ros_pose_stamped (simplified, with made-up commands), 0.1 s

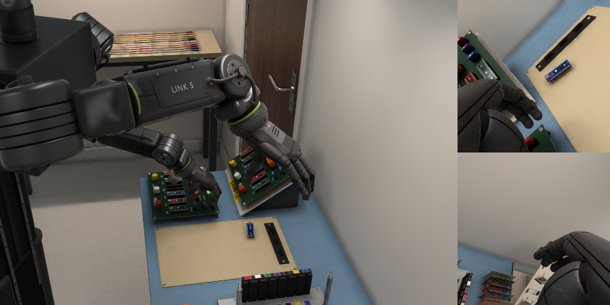R 560 -101 502, 0 0 -100, 100 0 0, 81, tips 13 -10 103, 18 89 104, 3 90 105, -11 90 102, -24 88 86. L 308 347 74, 0 0 -100, -92 -38 0, 39, tips 12 -13 104, 20 -65 105, 5 -65 105, -8 -34 55, -18 -33 50. Base. Camera 640 -829 1020, -19 82 -54, 97 24 3
right_pose: {position: {x: 0.5603, y: -0.1011, z: 0.5016}, orientation: {x: -0.707, y: -0.707, z: 0.001, w: 0.000}}
right_gripper: {position: 0.0806}
right_thumb: {thumb_x: 0.0125, thumb_y: -0.0104, thumb_z: 0.1033}
right_index: {index_x: 0.0177, index_y: 0.0890, index_z: 0.1043}
right_middle: {middle_x: 0.0033, middle_y: 0.0896, middle_z: 0.1053}
right_ring: {ring_x: -0.0105, ring_y: 0.0899, ring_z: 0.1022}
right_little: {little_x: -0.0237, little_y: 0.0878, little_z: 0.0858}
left_pose: {position: {x: 0.3078, y: 0.3470, z: 0.0743}, orientation: {x: 0.832, y: -0.555, z: -0.002, w: 0.000}}
left_gripper: {position: 0.0393}
left_thumb: {thumb_x: 0.0124, thumb_y: -0.0132, thumb_z: 0.1043}
left_index: {index_x: 0.0203, index_y: -0.0652, index_z: 0.1050}
left_middle: {middle_x: 0.0052, middle_y: -0.0650, middle_z: 0.1054}
left_ring: {ring_x: -0.0079, ring_y: -0.0339, ring_z: 0.0555}
left_little: {little_x: -0.0176, little_y: -0.0328, little_z: 0.0501}
base: {forward: 0.0000, left: 0.0000, turn_left: 0.000}

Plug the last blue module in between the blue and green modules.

right_pose: {position: {x: 0.5603, y: -0.1012, z: 0.5015}, orientation: {x: -0.707, y: -0.707, z: 0.001, w: 0.001}}
left_pose: {position: {x: 0.3780, y: 0.3447, z: 0.0746}, orientation: {x: 0.820, y: -0.573, z: 0.001, w: -0.003}}
left_gripper: {position: 0.0397}
left_thumb: {thumb_x: 0.0125, thumb_y: -0.0129, thumb_z: 0.1043}
left_index: {index_x: 0.0203, index_y: -0.0653, index_z: 0.1050}
left_middle: {middle_x: 0.0052, middle_y: -0.0658, middle_z: 0.1056}
left_ring: {ring_x: -0.0079, ring_y: -0.0338, ring_z: 0.0554}
left_little: {little_x: -0.0173, little_y: -0.0328, little_z: 0.0500}
base: {forward: 0.0001, left: 0.0000, turn_left: 0.000}
